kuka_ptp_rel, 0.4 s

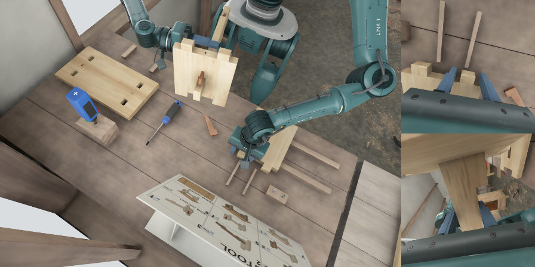R joints 42 47 -67 105 150 -52 -6, 349 -15 249, -25 97 -1, -1 -1 -100, 44. L joints 54 35 -75 80 63 -78 43, 493 200 27, 0 -1 -100, -1 -100 1, 50. Torso joints 478. Base. Camera 835 196 750, -42 -19 -89, -51 86 6

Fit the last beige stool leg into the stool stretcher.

R: GRIP(33.8)
L: PTP_REL {A1 -0.05, A2 -0.03, A3 -0.01, A4 0.02, A5 -0.04, A6 -0.01, A7 0.05}
L: GRIP(22.2)
